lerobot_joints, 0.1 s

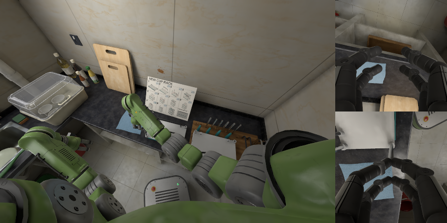R joints -37 21 29 57 129 136 11, 493 112 175, 0 0 -100, -90 43 0, 0, tips 19 -5 147, 18 7 147, -18 6 147, -18 -5 147. L joints 44 -10 40 93 126 156 -30, 396 436 205, 22 -6 -97, 26 96 0, 32, tips 18 24 146, 18 -24 147, -18 -24 147, -18 24 147. Torso joints 800. Base. Camera 103 -9 859, 57 -9 -81, -16 -99 0
{"right_j1.pos": -36.7, "right_j2.pos": 20.8, "right_j3.pos": 29.3, "right_j4.pos": 57.0, "right_j5.pos": 129.1, "right_j6.pos": 136.0, "right_j7.pos": 11.4, "right_grip.pos": 0, "right_thumb_x.pos": 18.5, "right_thumb_y.pos": -5.3, "right_thumb_z.pos": 147.0, "right_index_x.pos": 18.4, "right_index_y.pos": 6.9, "right_index_z.pos": 147.1, "right_middle_x.pos": -18.4, "right_middle_y.pos": 6.1, "right_middle_z.pos": 146.6, "right_ring_x.pos": -18.4, "right_ring_y.pos": -5.4, "right_ring_z.pos": 146.6, "left_j1.pos": 44.0, "left_j2.pos": -9.9, "left_j3.pos": 40.1, "left_j4.pos": 92.7, "left_j5.pos": 125.7, "left_j6.pos": 155.7, "left_j7.pos": -29.8, "left_grip.pos": 25, "left_thumb_x.pos": 18.4, "left_thumb_y.pos": 24.1, "left_thumb_z.pos": 146.5, "left_index_x.pos": 18.4, "left_index_y.pos": -23.7, "left_index_z.pos": 146.7, "left_middle_x.pos": -18.4, "left_middle_y.pos": -23.7, "left_middle_z.pos": 146.7, "left_ring_x.pos": -18.4, "left_ring_y.pos": 23.7, "left_ring_z.pos": 146.7, "t1.pos": 800.0, "forward.pos": 0.0, "left.pos": 0.0, "turn_left.pos": 0.0}

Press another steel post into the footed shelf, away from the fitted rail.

{"right_j1.pos": -36.6, "right_j2.pos": 21.1, "right_j3.pos": 27.3, "right_j4.pos": 57.0, "right_j5.pos": 131.0, "right_j6.pos": 133.5, "right_j7.pos": 13.1, "right_grip.pos": 0, "right_thumb_x.pos": 18.5, "right_thumb_y.pos": 4.6, "right_thumb_z.pos": 142.1, "right_index_x.pos": 18.4, "right_index_y.pos": -9.1, "right_index_z.pos": 140.1, "right_middle_x.pos": -18.4, "right_middle_y.pos": -6.9, "right_middle_z.pos": 140.6, "right_ring_x.pos": -18.4, "right_ring_y.pos": 7.6, "right_ring_z.pos": 140.6, "left_j1.pos": 43.9, "left_j2.pos": -9.5, "left_j3.pos": 39.9, "left_j4.pos": 92.4, "left_j5.pos": 125.7, "left_j6.pos": 155.6, "left_j7.pos": -29.7, "left_grip.pos": 25, "left_thumb_x.pos": 18.4, "left_thumb_y.pos": 24.0, "left_thumb_z.pos": 146.5, "left_index_x.pos": 18.4, "left_index_y.pos": -23.7, "left_index_z.pos": 146.9, "left_middle_x.pos": -18.4, "left_middle_y.pos": -23.7, "left_middle_z.pos": 146.9, "left_ring_x.pos": -18.4, "left_ring_y.pos": 23.7, "left_ring_z.pos": 146.9, "t1.pos": 799.4, "forward.pos": 0.1, "left.pos": 0.0, "turn_left.pos": 0.0}
